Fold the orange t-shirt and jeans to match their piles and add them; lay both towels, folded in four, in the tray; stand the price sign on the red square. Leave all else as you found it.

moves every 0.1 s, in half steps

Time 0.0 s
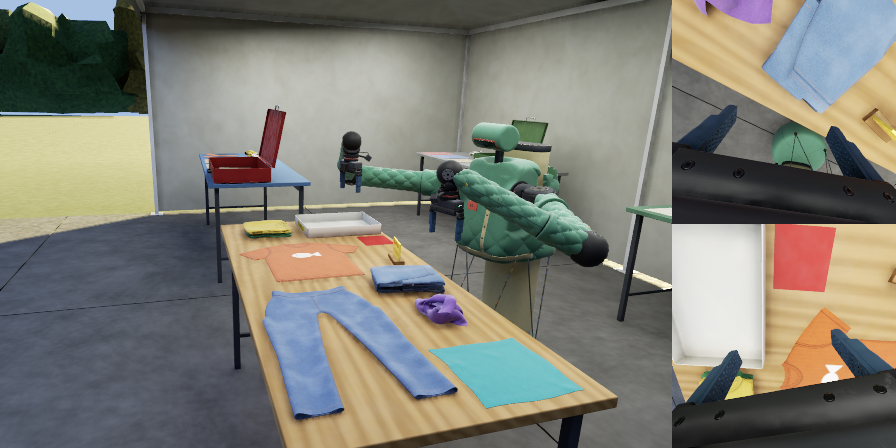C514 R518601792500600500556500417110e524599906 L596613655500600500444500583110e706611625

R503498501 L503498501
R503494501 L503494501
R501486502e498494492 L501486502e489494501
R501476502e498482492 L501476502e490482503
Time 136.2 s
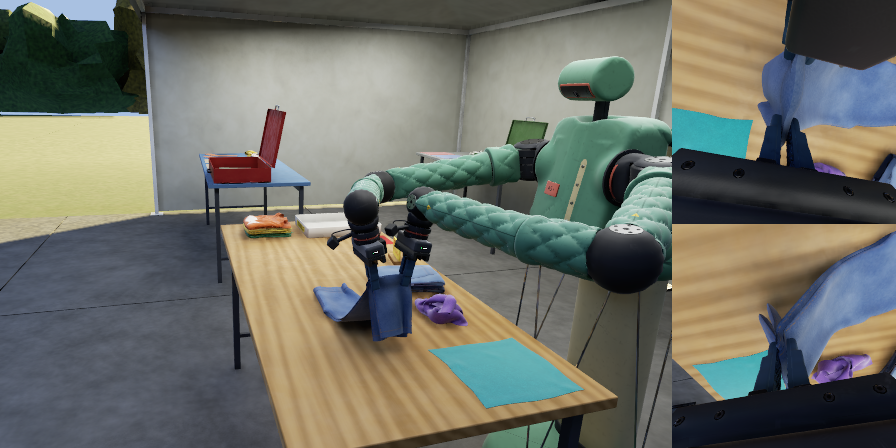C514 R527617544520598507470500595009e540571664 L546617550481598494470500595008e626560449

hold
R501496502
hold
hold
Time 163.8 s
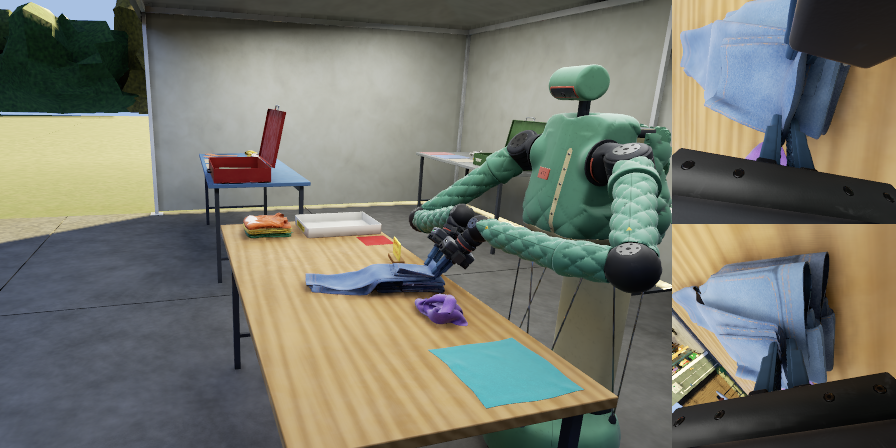C514 R584643660445579474581559508009e602632795 L586643640441579515581559508008e677590521

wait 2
R504496502500500500514 L503496501500500500514
R504494502500500500510 L505494502500500500511
R504494502 L505492502
R503492501500500500506 L504492502500500500507
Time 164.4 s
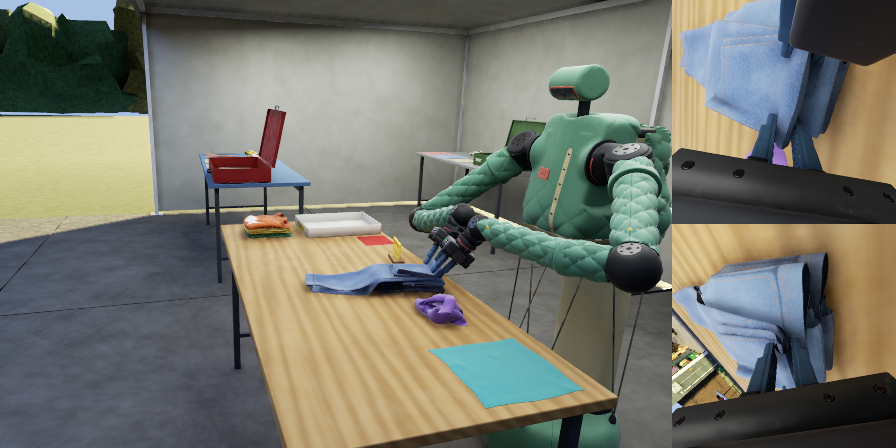C514 R585642660445579474581559508019e602632795 L587642640441579515581559508019e678590521

R503492501 L504492502
R503492501 L504492502
hold
hold
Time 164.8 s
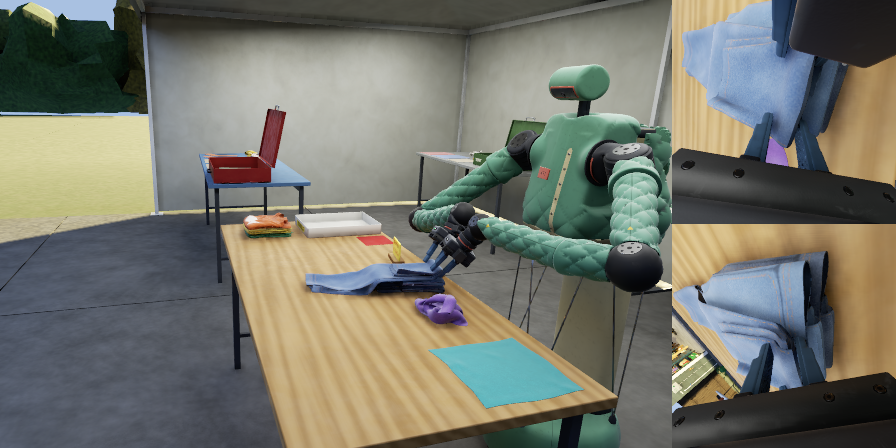C514 R585641660445579474581559508029e602632794 L587641640441579515581558508028e678589521

hold
L501496502
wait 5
R501498506 L500498504
R499498507 L499498507
hold
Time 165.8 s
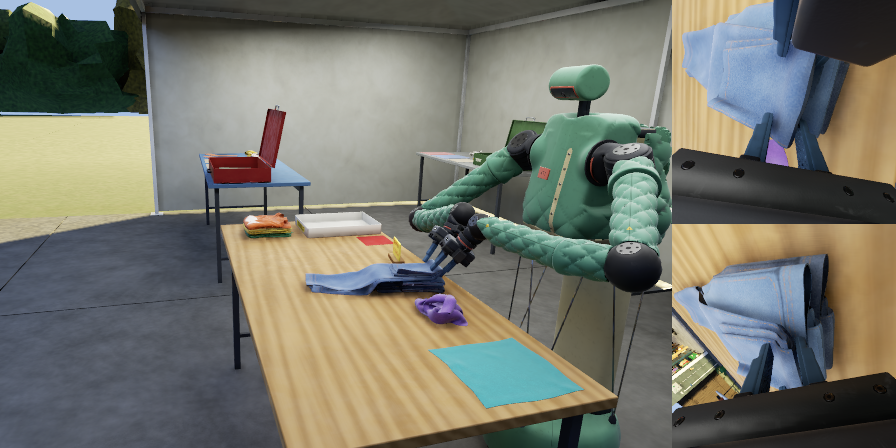C514 R585641661445579474581559508029e602632795 L587641641441579515581558508028e677590521

L501498502
hold
hold
R518492504 L518492504
R534484504e509516488 L532484505
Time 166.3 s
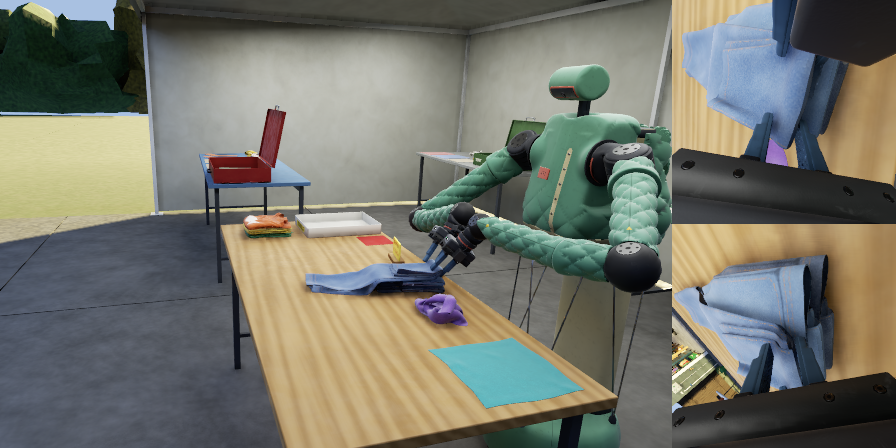C514 R586641661445579474581559508029e603632795 L588641641441579515581558508028e677590521

R540472505501500497500e508520482 L540472505499500498500
R537462504502500495500e502512478 L537462504500500496500
R523448503502500487500e489500472 L523448503501500486500
R505438502502500478500e477490467 L506440503502500478500
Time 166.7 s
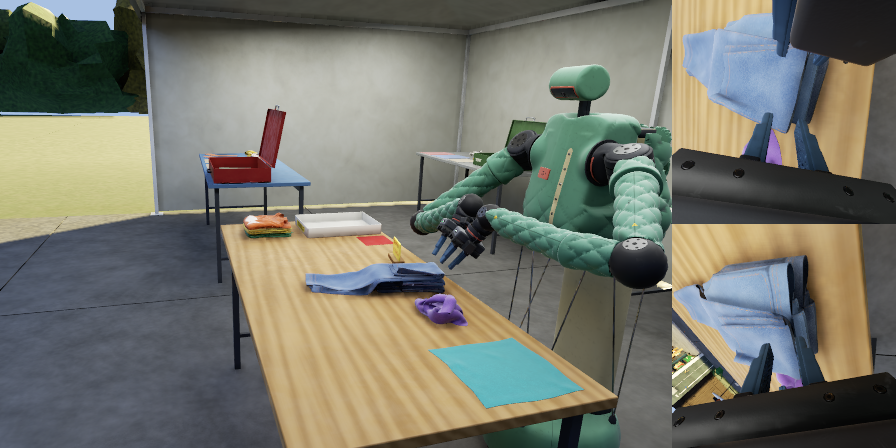C514 R593633662449582474583554509029e603635791 L595633641445582516583554509028e678585519

R497436502502500476500 L495436503502500476500
R494440501502500476500 L492440502502500476500
R489448501503502480500 L489448501500500479500
R483460503504502486500 L482460501497500483500
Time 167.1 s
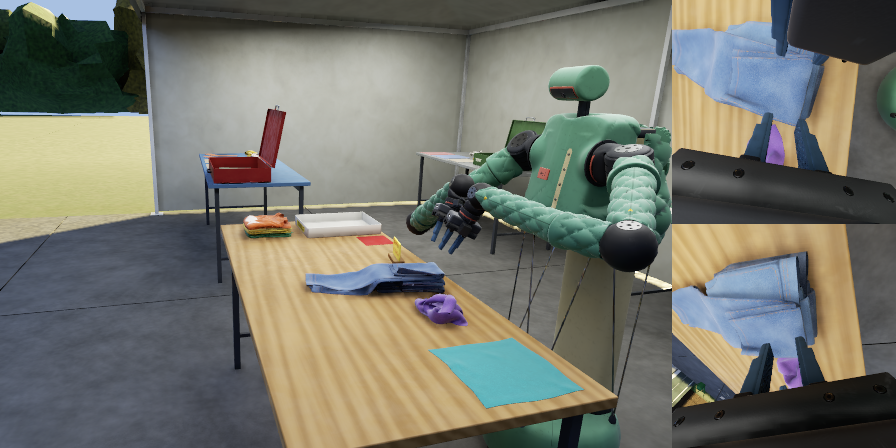C514 R591621662464590476592539509029e598632783 L593621641460590516591539509028e671575520

R468468504505500488500 L469466499498500485500e466470512
R455470505505500488500 L455468498499498487500
R442474507504502486500 L443472497498498488500
R433478508504502486500 L435478495498500488500
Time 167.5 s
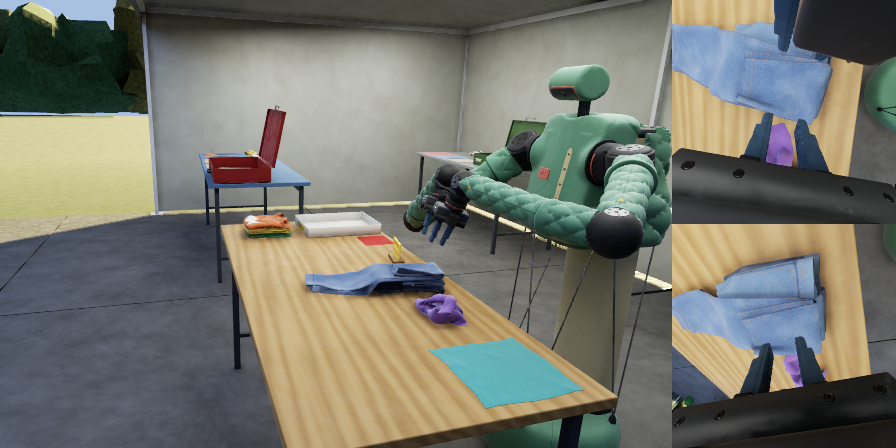C514 R582614662473594480595529510029e593628780 L584614640470594515595529510028e663569523

R433484508503500489500 L435484495498500488500
R439486507504500491500 L440488495497500490500
R454492508503502494500 L455492498499500494500
R468494504 L468494500500498496500
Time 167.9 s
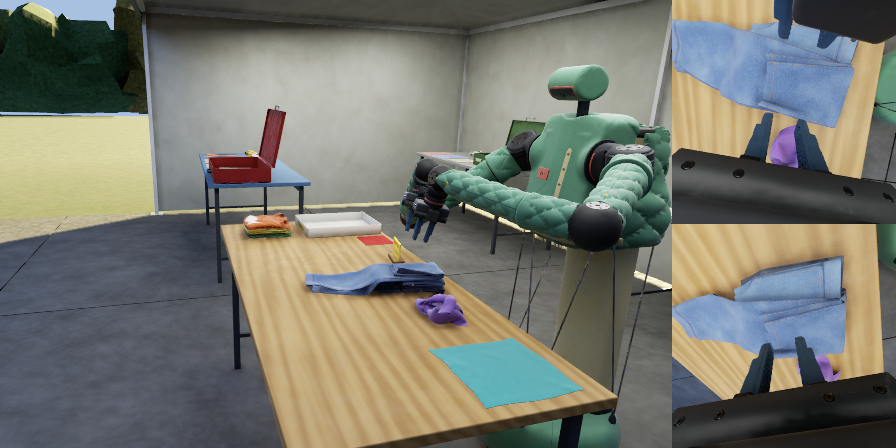C514 R568612663481597482597521510029e590624780 L571612639477596514597521509028e655567528

R483496503500500500500 L484494500
R497496502500500500500
hold
hold
